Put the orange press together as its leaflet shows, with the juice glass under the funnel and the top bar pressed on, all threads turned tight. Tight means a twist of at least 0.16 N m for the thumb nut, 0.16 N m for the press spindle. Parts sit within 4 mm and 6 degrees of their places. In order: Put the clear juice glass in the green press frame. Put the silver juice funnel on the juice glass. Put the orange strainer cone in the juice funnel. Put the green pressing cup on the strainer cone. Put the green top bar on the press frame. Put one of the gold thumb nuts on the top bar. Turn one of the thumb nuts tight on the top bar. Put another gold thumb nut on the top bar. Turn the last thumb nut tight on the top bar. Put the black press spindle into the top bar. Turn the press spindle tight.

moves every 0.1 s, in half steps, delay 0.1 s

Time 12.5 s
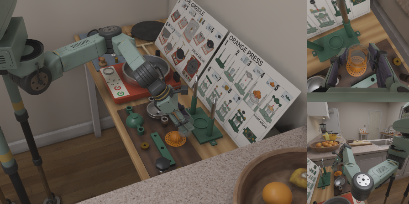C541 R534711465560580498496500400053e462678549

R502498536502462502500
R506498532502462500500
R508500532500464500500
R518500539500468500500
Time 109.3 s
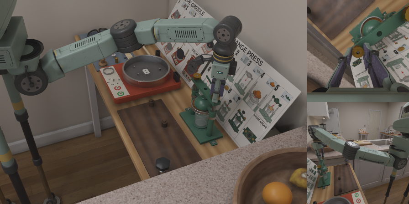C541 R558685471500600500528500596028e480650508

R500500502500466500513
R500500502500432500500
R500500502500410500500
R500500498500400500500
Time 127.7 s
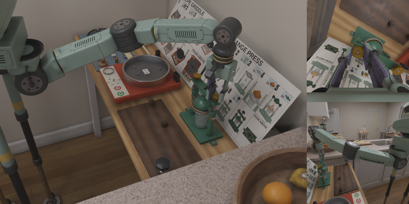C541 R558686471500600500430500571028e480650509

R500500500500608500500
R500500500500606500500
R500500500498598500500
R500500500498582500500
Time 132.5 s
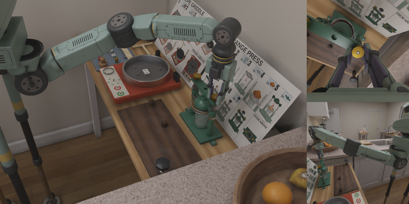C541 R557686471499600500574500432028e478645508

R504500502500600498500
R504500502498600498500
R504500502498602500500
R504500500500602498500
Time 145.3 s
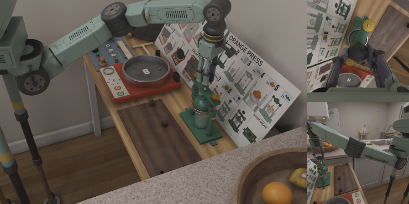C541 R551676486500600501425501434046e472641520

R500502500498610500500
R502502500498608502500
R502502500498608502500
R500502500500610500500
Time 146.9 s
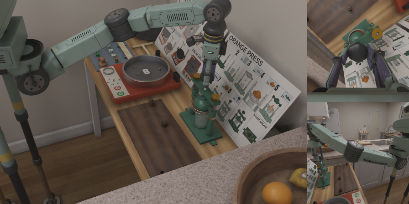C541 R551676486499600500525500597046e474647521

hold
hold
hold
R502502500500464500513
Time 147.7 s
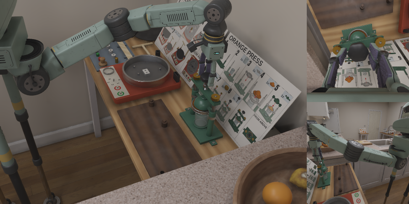C541 R551677486500600500472500596059e474646521

R500500500500394500500
R500500498500396500500
R500500500500392500500
R500500500500392500500
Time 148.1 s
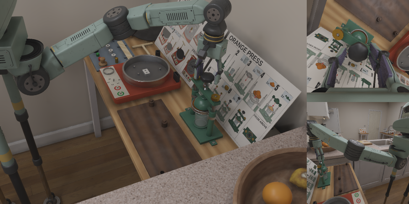C541 R551677486500600500412500548059e473645521

R500500500500394500500
R500500500500394500500
R500500500500394500500
R500500500500394500500
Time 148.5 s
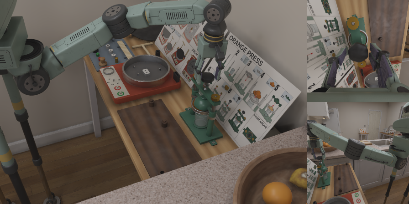C541 R551677486500600500404500471059e473643521

R500500500500394500500
R500500500500392500500
R500498500500392500500
R500500500500394500500
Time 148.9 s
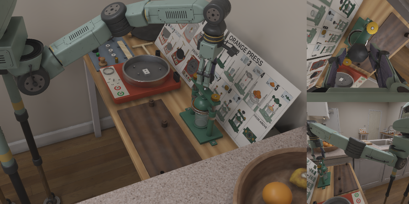C541 R551677486500600500454500411059e472641521

R500500500500394502500
R500500500500394502500
R500500500500394500500
R500500500502392500500
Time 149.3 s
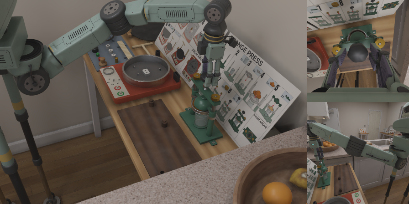C541 R551677486500600500531500405059e471639520

R500500500502394500500
R500500500500396500500
R498500500500396500500
R500500500500396500500
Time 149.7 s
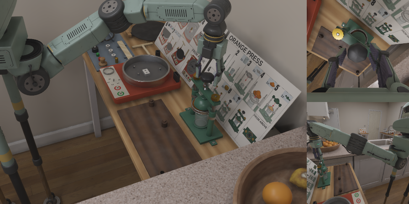C541 R551677486500600500590500456059e470637520

R500500500500394500500
R500500500500394500500
R500500500500398500500
R500500500500406500500
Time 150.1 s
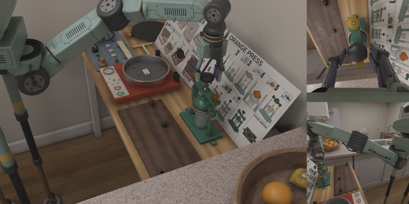C541 R551677486500600500594500533059e469634519

R500498500500426500479
R500500500500484500500
R500500500500550500500
R500502500500586500500
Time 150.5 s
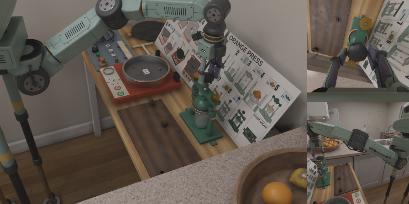C541 R551677486500600500580500560049e469633518

R500502502500602500500
R502502502500608500500
R502502502500606500500
R502500502498606500500
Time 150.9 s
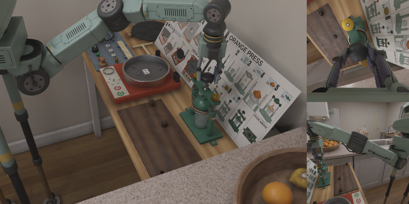C541 R551677486500600500599500489046e470635519

R502500502498606500490
R502500502500608500500
R502500502500606498500
R504500502500608498500
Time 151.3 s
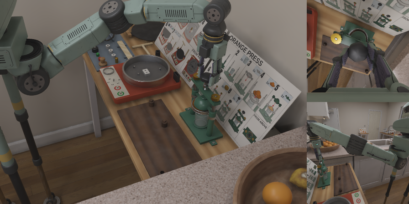C541 R551677486499600500561500421046e471638520

R504500502500604500500
R504500502500606498500
R504500500498606498500
R504500500498606498500
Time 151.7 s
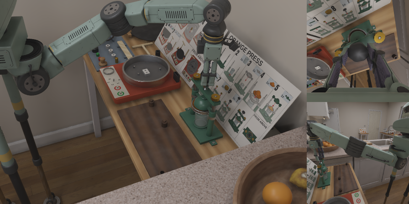C541 R551677486499600500486500401046e471640521

R504500500498606500500
R504500500498606500500
R502500500498606500500
R502500500498606500500
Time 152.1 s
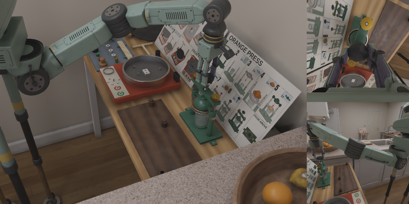C541 R551677486500600501419500441046e472642521

R502500500498608500500
R502500498498608500500
R502500498498606500500
R502500498498608502500
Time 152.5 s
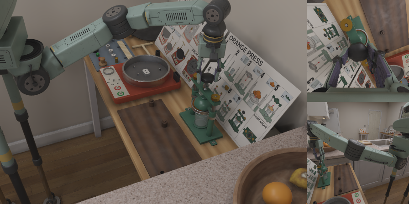C541 R551677486500600500401500516046e473644522

R502500498498608502500
R500500500500606500500
R500500500500606500500
R500500500500608500500
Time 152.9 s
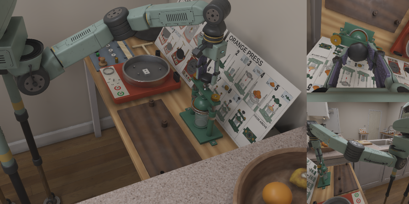C541 R551677486500600500443500582046e474646522

R500500500500604500500
R500500500500594500500
R500500500500580500500
R500500500500550500500
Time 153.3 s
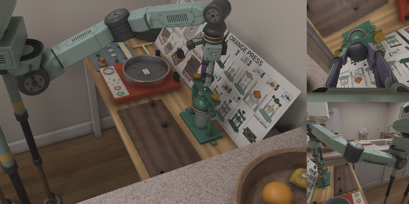C541 R551677486500600500513500599046e474647521

hold
hold
hold
R500500502500466500513
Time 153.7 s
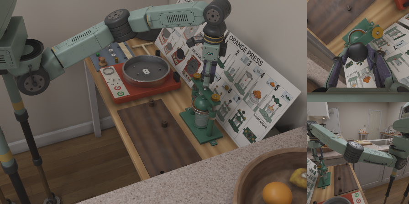C541 R551677486500600500527500596046e474647521

R500500502500432500500
R500500500500410500500
R500500498500398500500
R500500500500394500500
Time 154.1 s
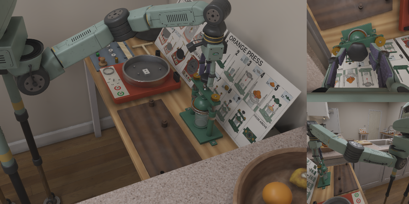C541 R551677486500600500476500597059e474647522

R500500500500392500500
R500500500500392500500
R500498500500392500500
R500500500500394500500
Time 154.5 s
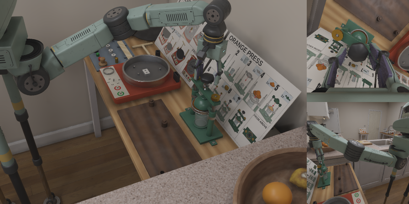C541 R551677486500600500414500550059e473645522

R500500500500394500500
R500500500500396500500
R500498500500394500500
R500500500500392500500
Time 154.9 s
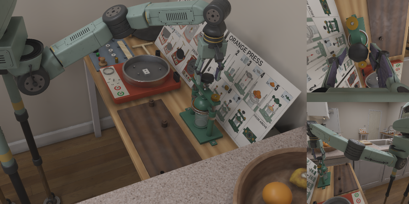C541 R551677486500600500404500474059e473644521

R500500500500394500500
R500500500500394500500
R500500500500394500500
R500500500500392500500
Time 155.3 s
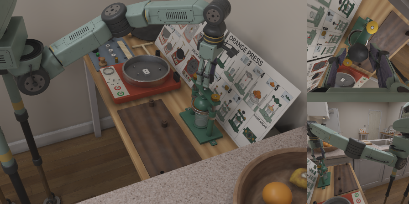C541 R551677486500600500452500412059e472642521

R500500500500394500500
R500500500500396500500
R500500500500392500500
R500500500500392500500
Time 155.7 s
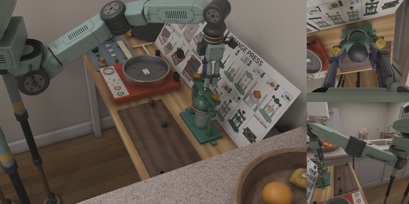C541 R551677486500600500529500404059e471640521

R500500500500392500500
R500500500500394502500
R500500500500396500500
R500500498500394500500
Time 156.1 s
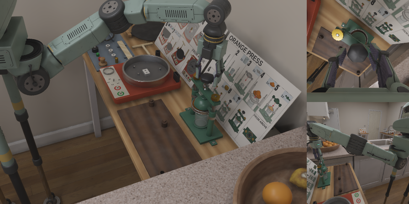C541 R552677486500600500589500454059e470638520

R500500500500392500500
R500498500500394500500
R500500500500396500500
R500500500500406500500
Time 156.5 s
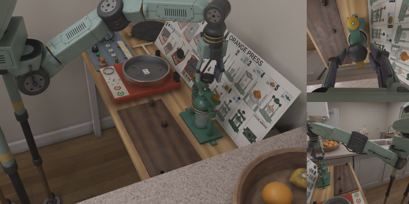C541 R552677486500600500595500531059e469635519

R500500500500424500479
R500500500500484500500
R500500500500550500500
R500500502500586500500
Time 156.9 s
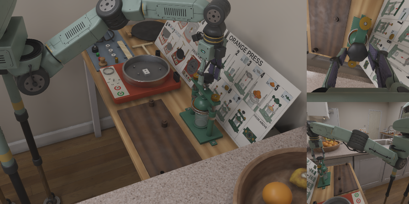C541 R551677486500600500581500559052e469633518

R500500502500600500500
R500500502500608500500
R500500502500608500500
R502500504500608500500
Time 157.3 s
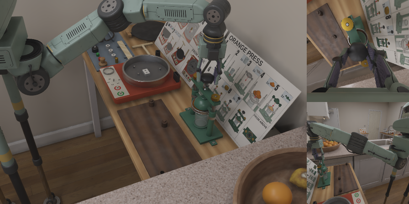C541 R551677486500600500599500488046e470636519

R502500504500608500500
R502500504500606500500
R502500504500608500500
R504500502500606500500
